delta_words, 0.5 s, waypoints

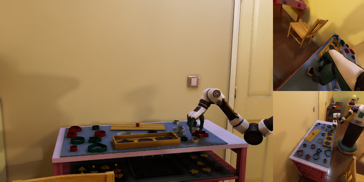R 339 453 1417, 0 100 0, -89 0 -45, 29, tips 15 16 124, 15 77 125, 6 43 75, -10 40 66, -22 39 60. Base. Camera 532, 0 16 99, 100 0 0

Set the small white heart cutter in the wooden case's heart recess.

R down 62 ccw 1 close 1t500500500i500500500m500501500r499500500l501500500 B500500500
